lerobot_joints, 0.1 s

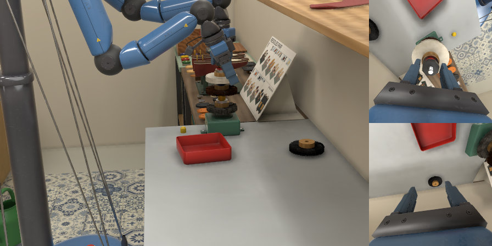R joints 16 10 112 2 -99 -4, 539 -344 273, 38 -8 -92, 20 98 0, 72. L joints -30 45 57 0 -102 67, 598 -86 267, 0 0 -100, -60 80 0, 50. Torso joints 831. Base. Camera -56 -1913 682, 25 91 -32, 96 -28 -4
{"right_j1.pos": 16.4, "right_j2.pos": 10.0, "right_j3.pos": 111.6, "right_j4.pos": 1.8, "right_j5.pos": -98.5, "right_j6.pos": -4.0, "right_grip.pos": 77, "left_j1.pos": -30.3, "left_j2.pos": 44.7, "left_j3.pos": 57.0, "left_j4.pos": 0.0, "left_j5.pos": -101.8, "left_j6.pos": 67.0, "left_grip.pos": 53, "t1.pos": 830.5, "forward.pos": 0.0, "left.pos": 0.0, "turn_left.pos": 0.0}

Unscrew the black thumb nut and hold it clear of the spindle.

{"right_j1.pos": 16.4, "right_j2.pos": 10.0, "right_j3.pos": 111.6, "right_j4.pos": 1.8, "right_j5.pos": -98.5, "right_j6.pos": -4.0, "right_grip.pos": 77, "left_j1.pos": -30.3, "left_j2.pos": 44.8, "left_j3.pos": 56.9, "left_j4.pos": -0.1, "left_j5.pos": -101.9, "left_j6.pos": 40.0, "left_grip.pos": 53, "t1.pos": 830.5, "forward.pos": 0.0, "left.pos": 0.1, "turn_left.pos": 0.0}
